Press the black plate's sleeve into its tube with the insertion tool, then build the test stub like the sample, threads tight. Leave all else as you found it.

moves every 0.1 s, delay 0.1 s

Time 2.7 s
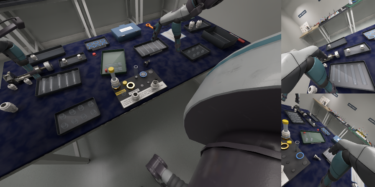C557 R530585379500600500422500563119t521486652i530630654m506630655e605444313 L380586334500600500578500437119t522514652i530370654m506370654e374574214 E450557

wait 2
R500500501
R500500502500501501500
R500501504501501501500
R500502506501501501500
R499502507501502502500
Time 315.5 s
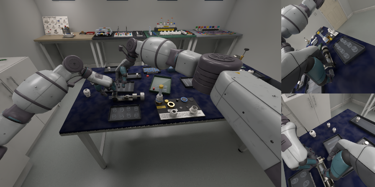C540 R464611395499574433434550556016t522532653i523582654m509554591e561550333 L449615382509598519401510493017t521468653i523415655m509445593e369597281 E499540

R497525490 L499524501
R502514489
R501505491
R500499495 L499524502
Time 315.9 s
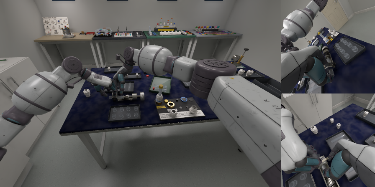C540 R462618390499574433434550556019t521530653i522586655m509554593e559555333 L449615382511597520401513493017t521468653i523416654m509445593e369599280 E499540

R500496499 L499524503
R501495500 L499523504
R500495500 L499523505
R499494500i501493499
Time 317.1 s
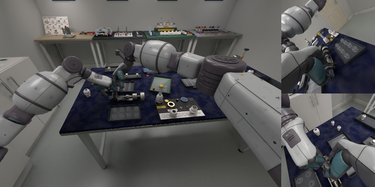C540 R463611388499575433434550557020t521530653i522587655m509554593e565552333 L450615382512597519401513494017t521468653i523416654m509445593e369599280 E499540

R501497499i502485497 L499514500
R501498500 L500514500
hold
Li500499500
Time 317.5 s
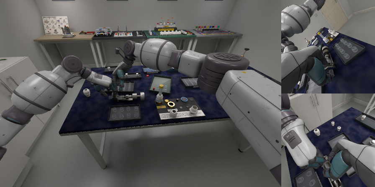C540 R463609387499574433434550557019t521530653i523584654m509554593e565550333 L449614381510598519401512493017t521468653i523416656m509445593e369598280 E499540

hold
R499500503t500497500i501493499
R499497511t500494500i500498499
R505491518t500491500i499505500 Li500499500
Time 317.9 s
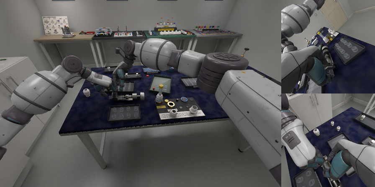C540 R463609389499574433434550556018t521529653i523579654m509554593e565549333 L449614382510598520401512493017t521468653i523416655m509445593e369598280 E499540

R518481519500500500500t500491500i498515501
R529477514503503499500i498515501 L499512500i500499500
R533483504509510499500i499511501e553480494 L500504500
R530494494514516498500 L500495499499500502500i500501500
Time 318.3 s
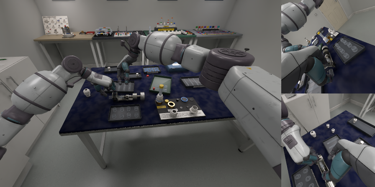C540 R470602395498575434436549558033t521520653i522592654m509554593e567546333 L449614381510598519401512493018t521468653i522414655m509445593e369598280 E499540

R525502488517519498500 L500484494500501497500
R520507485519520499500 L499478487503501489500e488501485
R517509483520521499500 L497490479505501482500i500501500
R516510483519521498500 L497504474506501477500
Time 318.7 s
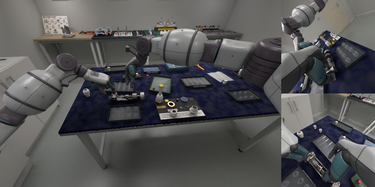C540 R482603391484591461460530586037t521519653i521597655m509554593e594537326 L449608377520596522403522494018t521468653i522415655m509445593e366597277 E499540

R515511484517520498500 L498509475505501477500
R514510486516517499500 L498509480504500480500
R511507490512513499500 L499507486503500485500
R507506494508509499500 L500505490502501490500
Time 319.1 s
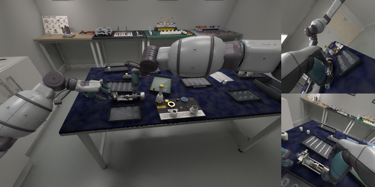C540 R488607385479597491486506599037t521519653i521597655m509554593e609531319 L450610368547583529414550497017t521468653i523415655m509445593e363609259 E499540

R503503498504505499500e502499499 L499503495502501495500
R501503499502502499500 L499502498501500498500
hold
hold
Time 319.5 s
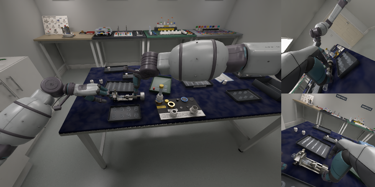C540 R490608385479598499493500600037t521519653i521597655m509554593e611532318 L450611366553579530417556499017t521468653i523415655m509445593e363614253 E499540

hold
R500508500 L502504503
R500517500 L505508506
R501525500e498512502 L508511510
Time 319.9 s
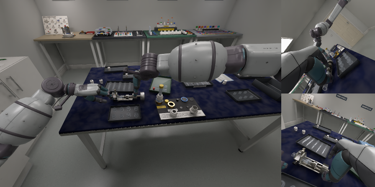C540 R490610385479598498493500600037t521519653i521597655m509554593e610532319 L451612367553579530417556499017t521468653i523415655m509445593e364614254 E499540

R501526500e497511502 L509512512
R500522500 L507511510
R500517500 L505508506500500500500
R500510500 L503505503
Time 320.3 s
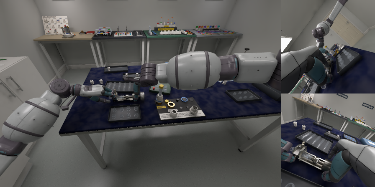C540 R490620384479598498492500600037t521519653i521597655m509554593e609538319 L454616371553579530417556499017t521468653i523415655m509445593e368617257 E499540

hold
hold
hold
hold
Rt500504500i500498500 L501502502
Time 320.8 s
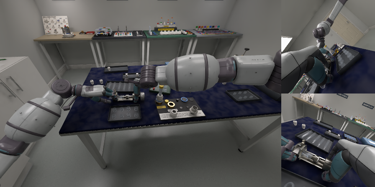C540 R490622385479598498492500600037t521519653i521597655m509554593e609540320 L454618372553579530417556499017t521468653i523415655m509445593e369617258 E499540

Rt500508500i500495500 L502504504
Ri500495500 L502504504
Ri500494500 L502503504
Rt500499500i501494500 L502503504
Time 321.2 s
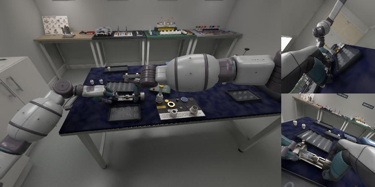C540 R490622385479598498492500600029t521524654i522593655m509554593e609540319 L455619373553579530417556499017t521468653i523415655m509445593e370618259 E499540

Ri501494500 L502503504
Ri501494500
Rt501506499i501494499
R500500499t501519497i502483496m500500497
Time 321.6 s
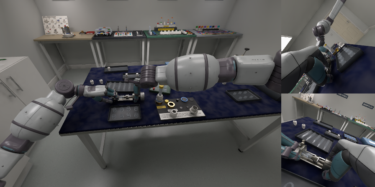C540 R490622385479598498493500600028t521523654i522587655m509554593e609540319 L456620374554579530417556499017t521468653i523415655m509445593e371618260 E499540

Rt502531492i504473491m500499496
Rt503533491i505469489m500499496
Rt503534491i505467489m500500496
R500499500m500500496
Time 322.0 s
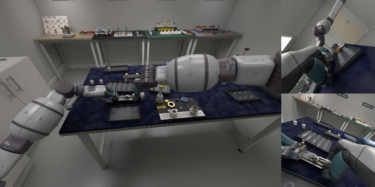C540 R490622384479598498493500600023t521526653i522586655m509553589e609540319 L456620374553579530417556499017t521468653i523415655m509445593e371618260 E499540

R500498500m500500496
Rm500500496
hold
Rm500500496
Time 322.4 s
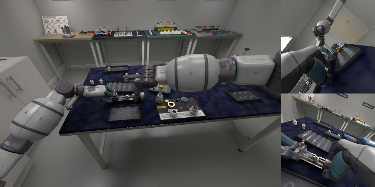C540 R490622384479598498493500600023t521526653i522586655m509554584e609540319 L456620374553579530417556499017t521468653i523415655m509445593e371618260 E499540

hold
Lt500496500i501505500
Rm500501498 Lt500495500i501506500
Lt500495500i501506500
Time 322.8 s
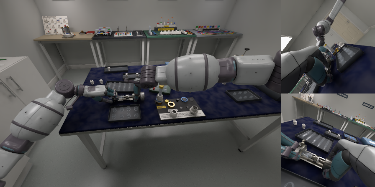C540 R490622384479598498493500600023t521526653i522586655m509554580e609540319 L456620374553579530417556499014t521466653i523418655m509445593e371618260 E499540

Lt500495500i501506500
Rm500501499 Lt500495500i501506500
Lt500495500i500501500
L500500500t500500499i500503499
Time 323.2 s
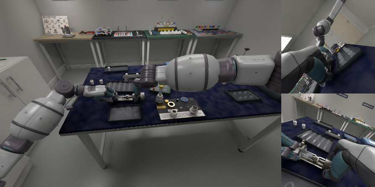C540 R490622384479598498493500600024t521526653i522586655m509555579e609540319 L456620374553579530417556499006t522461654i524423656m509445593e371618260 E499540

Lt500492498i501511497m500500498
Lt501485495i503520494m500501496
Lt502481494i504522492
L501500500500500505500t502479492i504523491m500500496
L503500500499500514500t502478492i504524491m500500496
L504499500499501522500m500500496
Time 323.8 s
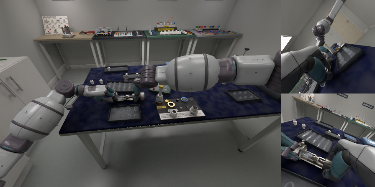C540 R490622384479598498493500600024t521526653i522586655m509556579e609540319 L456620374551581530416554499003t522459653i524425655m509446589e370617260 E499540

L504499500499501525500t501480493m500500496
L504500500498500525500m500500496
L504500500498500526500
L502501501499500521500m500500496
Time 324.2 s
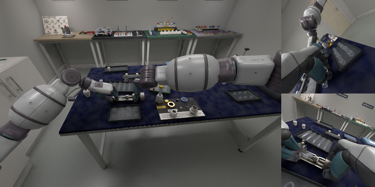C540 R490622385479598499493500600024t521526653i522586655m509556579e609540320 L456619374525593528404527498002t522458652i524426655m509446584e367605270 E499540

hold
hold
L498502500m500498498
hold
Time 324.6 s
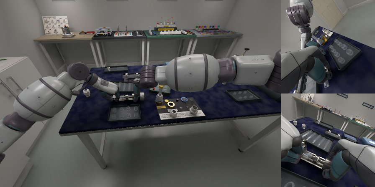C540 R489622384479598498493500600024t522526653i522586655m509556579e609540320 L457619374504596527400504498001t522457652i524425655m509446580e368600277 E499540

Lt501490497i502512496m500499500
Lt500499500i500500501m500501501
Lt500501500i500499500
Lm500501501
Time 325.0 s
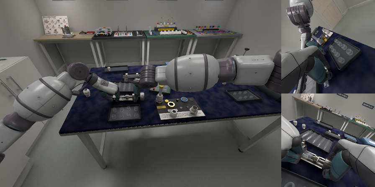C540 R490622384479598498493500600024t521526653i522586655m509556578e609540320 L457619374504596527400504498004t522458653i523423656m509445579e368600276 E499540

Lt500501500i500501499
L500501500t500502500i500501499
Lt500506500i500497499
Lt500507500i500496499m500502504
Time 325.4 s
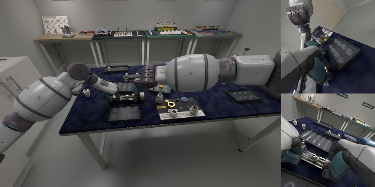C540 R490622384479598498493500600024t521526653i522586655m509556579e609540319 L457620374504596526400504498006t522460652i523421655m509445580e368600276 E499540

Lt500505501m500501509
Lt500502501m500501509
L500500499500500494500i500500501m499499507e496502494
L498500499501500484500m500500503
